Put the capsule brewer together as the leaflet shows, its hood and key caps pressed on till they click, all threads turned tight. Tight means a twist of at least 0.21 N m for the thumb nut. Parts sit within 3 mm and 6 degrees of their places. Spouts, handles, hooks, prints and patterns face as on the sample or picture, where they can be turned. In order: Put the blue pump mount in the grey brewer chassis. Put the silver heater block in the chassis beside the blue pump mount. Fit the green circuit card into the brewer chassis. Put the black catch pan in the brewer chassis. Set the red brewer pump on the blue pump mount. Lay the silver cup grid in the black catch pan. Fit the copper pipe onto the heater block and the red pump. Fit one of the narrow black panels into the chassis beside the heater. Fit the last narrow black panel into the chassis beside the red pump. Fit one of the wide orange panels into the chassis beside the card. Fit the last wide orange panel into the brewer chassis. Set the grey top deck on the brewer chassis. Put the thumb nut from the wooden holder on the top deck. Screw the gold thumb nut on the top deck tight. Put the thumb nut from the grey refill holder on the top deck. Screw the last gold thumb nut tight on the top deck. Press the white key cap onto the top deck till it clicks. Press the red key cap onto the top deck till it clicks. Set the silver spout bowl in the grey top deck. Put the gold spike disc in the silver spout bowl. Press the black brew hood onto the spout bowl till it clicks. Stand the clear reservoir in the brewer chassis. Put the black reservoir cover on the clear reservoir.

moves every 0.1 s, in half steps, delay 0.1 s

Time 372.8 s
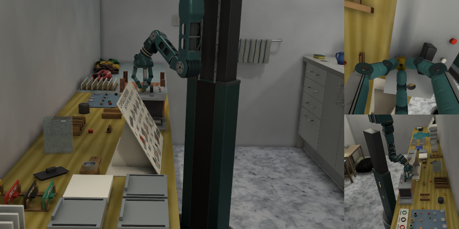C516 R471604754501600499593499464015t500484652i513508652m486508652e523570699

R500492500503444501500
R500492500500404500500
R501496502500394500500
R499506503501394502500t500499500i500500499
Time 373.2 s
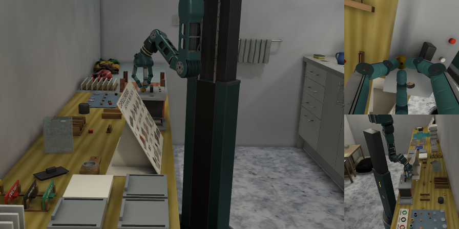C516 R471603754501600499599499485014t500485652i514508653m487507652e521570700

R499512503501408502500
R498512501500482500500
R500512500500560500500
R500512500500600500500
